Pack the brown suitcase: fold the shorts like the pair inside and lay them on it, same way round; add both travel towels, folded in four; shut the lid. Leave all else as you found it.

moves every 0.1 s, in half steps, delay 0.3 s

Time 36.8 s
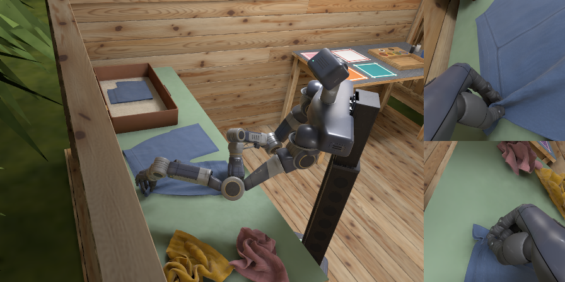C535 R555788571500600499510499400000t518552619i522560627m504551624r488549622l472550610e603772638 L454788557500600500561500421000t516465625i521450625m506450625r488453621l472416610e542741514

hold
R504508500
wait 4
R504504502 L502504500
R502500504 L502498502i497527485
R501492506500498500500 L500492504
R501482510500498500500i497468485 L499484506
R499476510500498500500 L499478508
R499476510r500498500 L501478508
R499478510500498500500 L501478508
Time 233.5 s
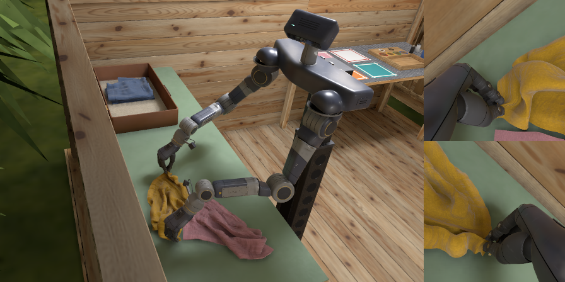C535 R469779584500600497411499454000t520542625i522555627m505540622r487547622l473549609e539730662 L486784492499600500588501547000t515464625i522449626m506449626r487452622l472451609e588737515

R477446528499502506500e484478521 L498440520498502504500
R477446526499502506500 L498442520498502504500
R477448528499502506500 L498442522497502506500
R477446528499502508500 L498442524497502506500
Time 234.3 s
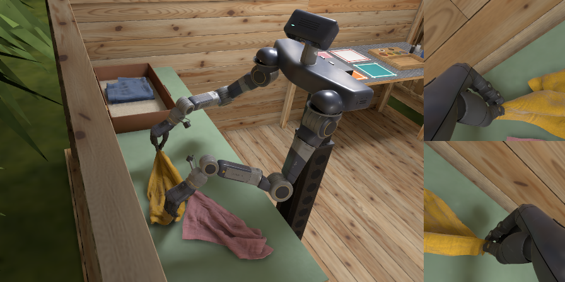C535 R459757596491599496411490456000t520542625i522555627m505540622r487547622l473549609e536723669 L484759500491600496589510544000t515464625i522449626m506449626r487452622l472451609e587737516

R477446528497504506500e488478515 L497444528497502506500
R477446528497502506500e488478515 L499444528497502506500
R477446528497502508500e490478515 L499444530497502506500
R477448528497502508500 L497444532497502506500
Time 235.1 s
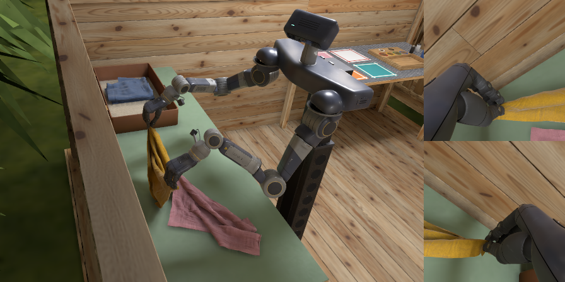C535 R447734608481598492411480460000t520542625i522555627m505540622r487547622l473549609e532714677 L481735513482598492590520540000t515464625i522448626m506449626r487452622l472451609e580733516

R484460523497502506500 L499460526497502506500
R491472513e493482507 L500472518
R497484506 L501484508
R500494500500500502500
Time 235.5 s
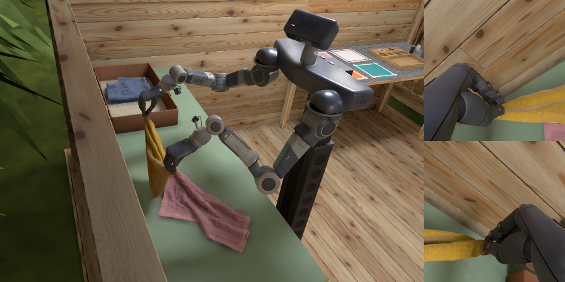C535 R441723614477597491411476462000t520542625i522555627m505540622r487547622l473549609e530709679 L480723521478597490589524538000t515464625i522448626m506449626r487452622l472451609e574730517

R502498498
hold
L504500500500500502500
hold
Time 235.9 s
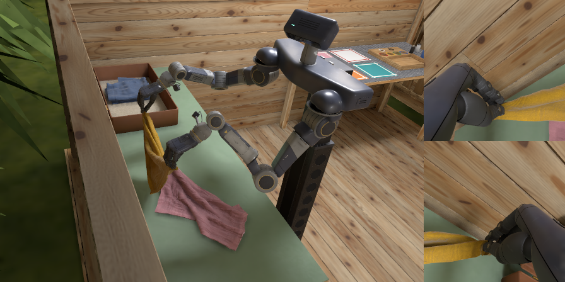C535 R440720616476597490411474463000t520542625i522555627m505540622r487547622l473549609e530707680 L480721522477597490589525537000t515464625i522448626m506449626r487452622l472451609e572728517

hold
L502498498
hold
hold
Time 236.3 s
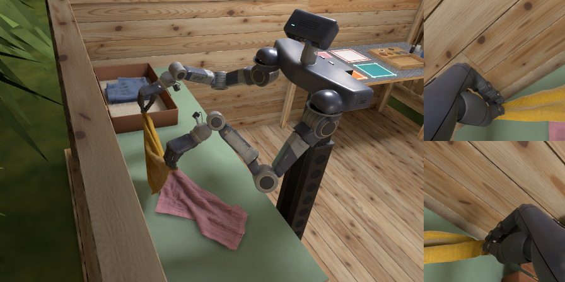C535 R440720616476597490411474463000t520542625i522555627m505540622r487547622l473549609e530707680 L480721522476597490589526537000t515463625i522448626m506449626r487452622l472451609e572729517

L504498496
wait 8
R502498500
R502498504 L502498500
R499498508
R499498512
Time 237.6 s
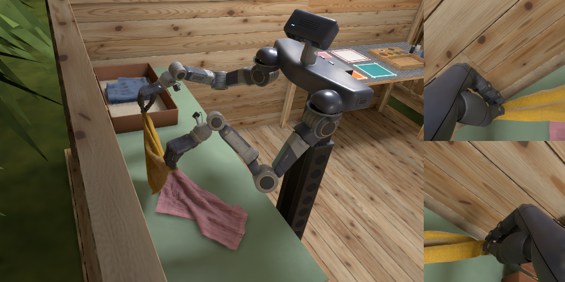C535 R440720616476597490411474463000t520542625i522555627m505540622r487547622l473549609e530707680 L480721522476597490589526537000t515463625i522448626m506449626r487452622l472451609e572729517

R499498512 L502498500
R499496510
R499496508 L502498500
R499498508
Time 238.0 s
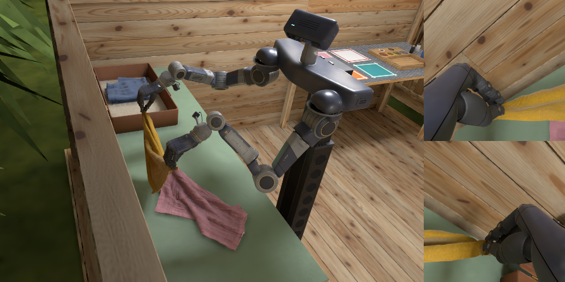C535 R439720618476597490411474463000t520542625i522555627m505540622r487547622l473549609e530707680 L480721522476597490589526537000t515463625i522448626m506449626r487452622l472451609e572729517

R499498510 L504498500
R499498510 L504498500
R497496510 L502498502
R497496510
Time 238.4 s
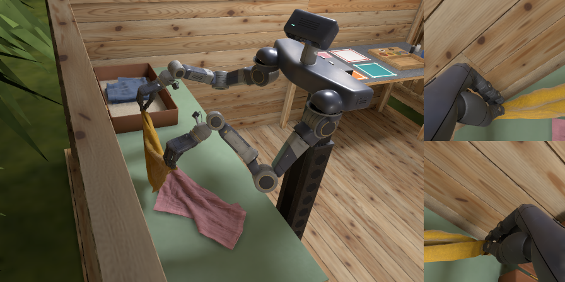C535 R438720620476597490411474463000t520542625i522555627m505540622r487547622l473549609e531707681 L479721523476597490589526537000t515463625i522448626m506449626r487452622l472451609e572728518

R499498510
R499498510
R499498508 L502498500
R499496508
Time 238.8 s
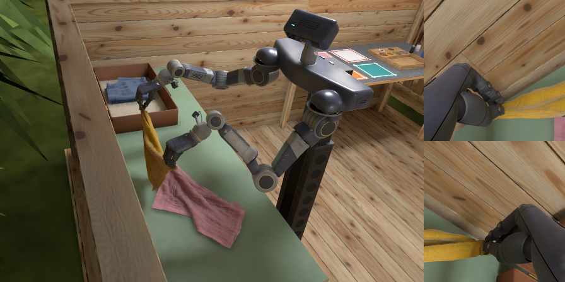C535 R437720622476597490411474463000t520542625i522555627m505540622r487547622l473549609e531707681 L479721523476597490589526537000t515463625i522448626m506449626r487452622l472451609e572728518

R499496510
R499498510 L504498500
R499498510
R499498510 L502498502
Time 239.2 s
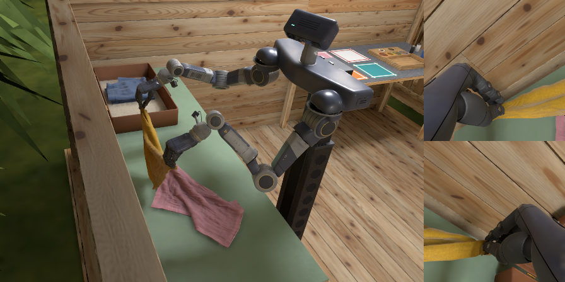C535 R436720625476597490411474463000t520542625i522555627m505540622r487547622l473549609e531707682 L479721523476597490589526537000t515463625i522448626m506449626r487452622l472451609e571728518

R499498510
R499498510
R499496510 L502498500
R499496510
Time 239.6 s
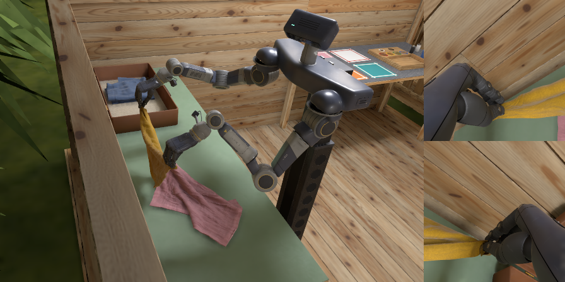C535 R436720627476597490411474463000t520542625i522555627m505540622r487547622l473549609e532707682 L479721524476597490589526537000t515463625i522448626m506449626r487452622l472451609e571728518

R499498510
R499498510 L504498500
R499496508e498490504
R497496508 L502498500
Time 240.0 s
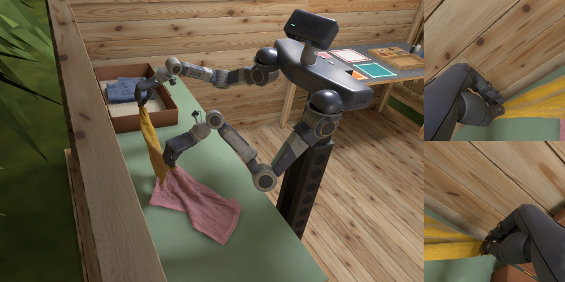C535 R435720629476597490411474463000t520542625i522555627m505540622r487547622l473549609e532706683 L479720524476597490589526537000t515463625i522448626m506449626r487452622l472451609e571728518

R497498510 L502498500
R499498510 L502498500
R499498510 L502498500
R499498510 L502498500
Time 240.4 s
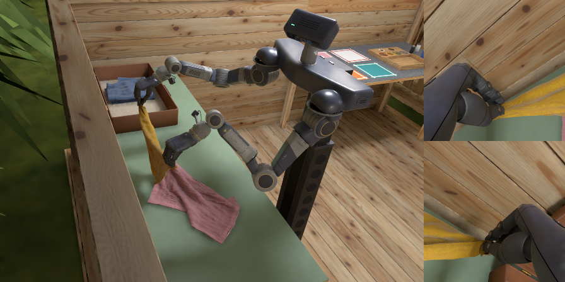C535 R434720632476597490411474463000t520542625i522555627m505540622r487547622l473549609e532705684 L479720524476597490589526537000t515463625i522448626m506449626r487452622l472451609e571728518

R499498510 Le497496492
R499496510 L502498500
R499496510 L502498500
R499498510
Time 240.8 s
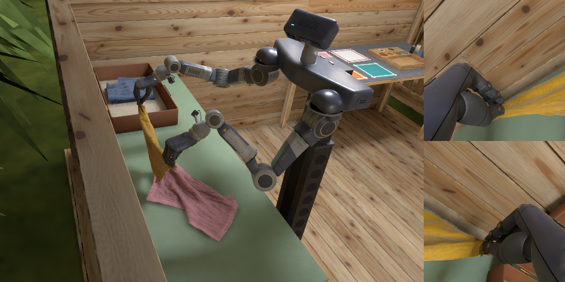C535 R433720634476597490411474463000t520542625i522555627m505540622r487547622l473549609e533705684 L478720525476597490589526537000t515463625i522448626m506449626r487452622l472451609e571728518

R499498510 L504498500
R499498510 L504498500
R499498510
R499496510 L502498500
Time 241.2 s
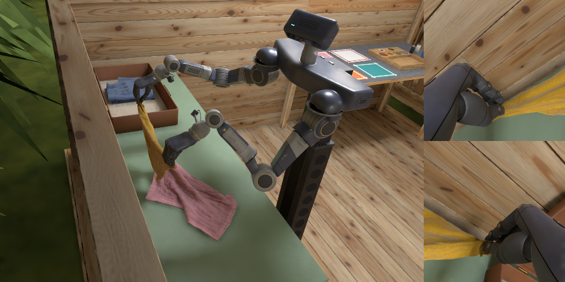C535 R432720636476597490411474463000t520542625i522555627m505540622r487547622l473549609e533705684 L478720525476597490589526537000t515463625i522448626m506449626r487452622l472451609e570727517

R499496508
R499498508 L502498500
R499498506
hold
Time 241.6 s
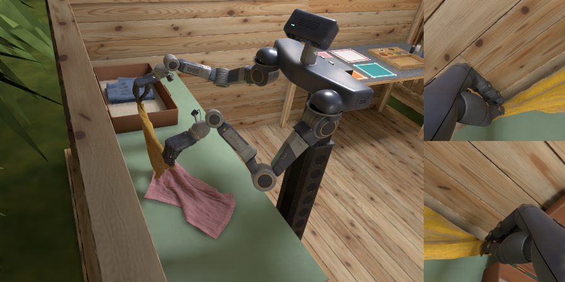C535 R431720639476597490411474463000t520542625i522555627m505540622r487547622l473549609e533705685 L478720525476597490589526537000t515463625i522448626m506449626r487452622l472451609e570727517

hold
hold
hold
hold
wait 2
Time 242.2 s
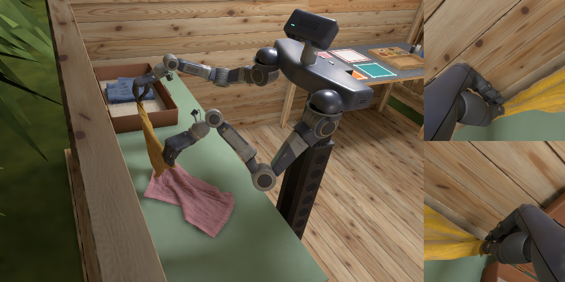C535 R430720640476597490411474463000t520542625i522555627m505540622r487547622l473549609e533704685 L478720526476597490589526537000t515463625i522448626m506449626r487452622l472451609e570727517

hold
R505500494 L497498492500502500500
R507502487 L488500483
R508504479 L477500472500504500500
R511506473 L467500465
R511508471 L464500460500504502500
R511508471 L465502462500506502500
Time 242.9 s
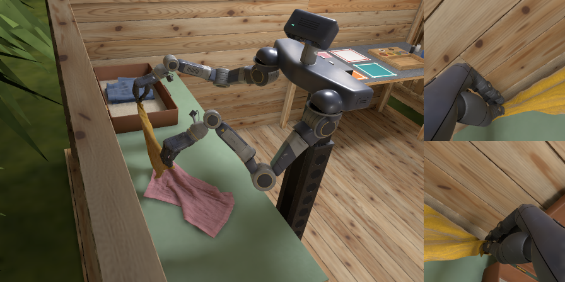C535 R431721638476597490411474463000t520542625i522555627m505540622r487547622l473549609e533705684 L476720523476597490590525536000t515463625i522448626m506449626r487452622l472451609e570727517

R511506471 L465502462
R513506471 L465500462500504500500
R513508471 L465500462500506502500
R511508471 L466500460500506502500
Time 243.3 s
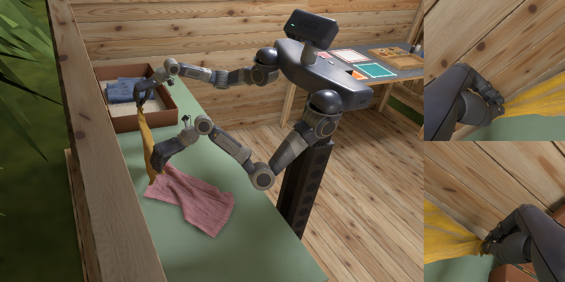C535 R433723631476597490411474463000t520542625i522555627m505540622r487547622l473549609e532707682 L466721514476597491591526533000t515463625i522448626m506449626r487452622l472451609e566722514

R511506471 L466500460
R511508471e493500493 L465500462500504502500
R511508471 L465500464500506502500
R511506471 L465500462
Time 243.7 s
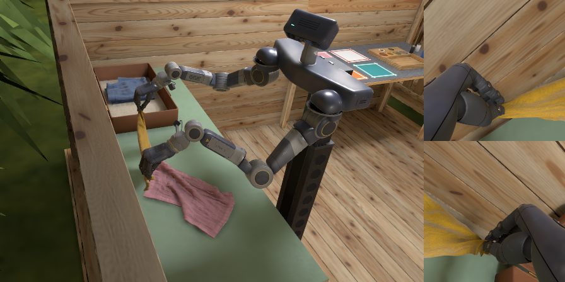C535 R434725626476597490411474463000t520542625i522555627m505540622r487547622l473549609e532709681 L459722507476597492592526530000t515463625i522448626m506449626r487452622l472451609e564718512

R513508471 L466500460500504500500
R511506473 L467502463500506500500
R508504479 L475500471
R508502485 L484500480500502502500
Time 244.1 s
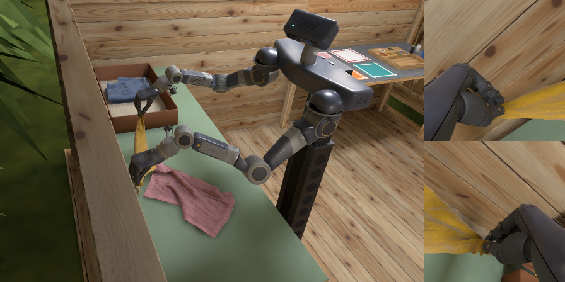C535 R436727619476597490411474463000t520542625i522555627m505540622r487547622l473549609e531710679 L450722499476597493593525527000t516463625i522448626m506449626r487452622l472451609e560712510

R507500493
hold
L504498498
hold
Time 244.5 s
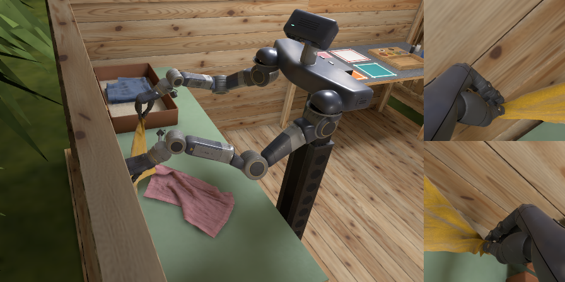C535 R437729615476597490411474463000t520542625i522555627m505540622r487547622l473549609e531711677 L444723493475597494594526524000t516463625i522448626m506449626r487452622l472451609e556706508

R502498500
hold
L504498500
hold
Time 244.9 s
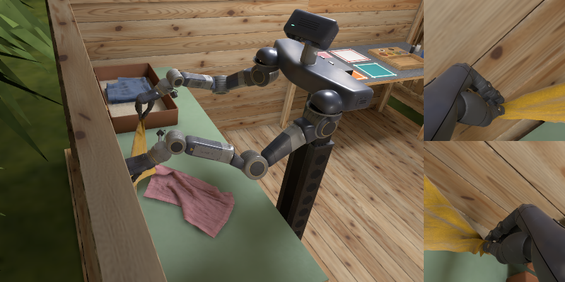C535 R437729615476597490411474463000t520542625i522555627m505540622r487547622l473549609e531712677 L444723493475597494594526524000t516463625i522448626m506449626r487452622l472451609e556705508

hold
hold
hold
hold
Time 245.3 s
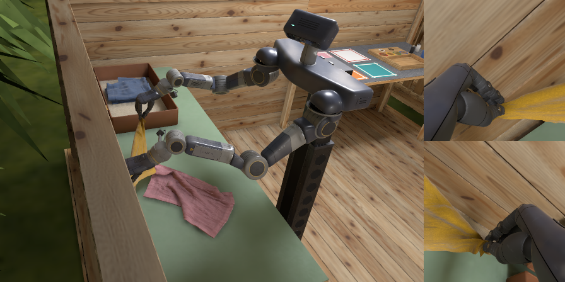C535 R437729615476597490411474463000t520542625i522555627m505540622r487547622l473549609e531712677 L444723493475597494594526524000t516463625i522448626m506449626r487452622l472451609e556705508

hold
hold
hold
hold
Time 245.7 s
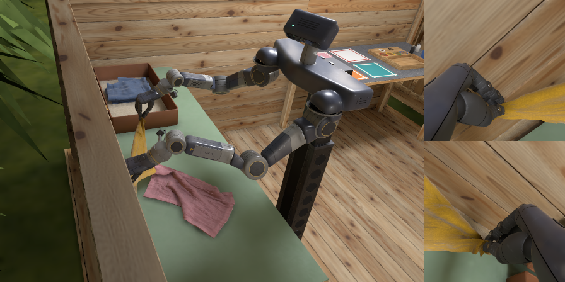C535 R437729615476597490411474463000t520542625i522555627m505540622r487547622l473549609e531712677 L444723493475597494594526524000t516463625i522448626m506449626r487452622l472451609e556705508

hold
hold
hold
hold
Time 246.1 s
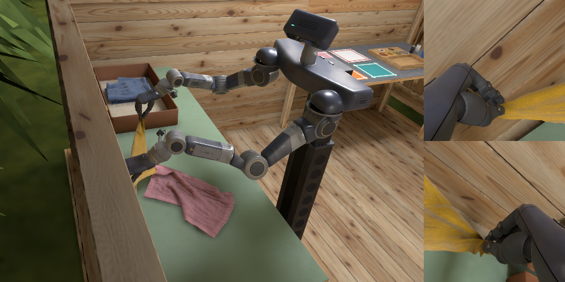C535 R437729615476597490411474463000t520542625i522555627m505540622r487547622l473549609e531712677 L444723493475597494594526524000t516463625i522448626m506449626r487452622l472451609e556705508

hold
hold
hold
hold
R504508498 L504510498
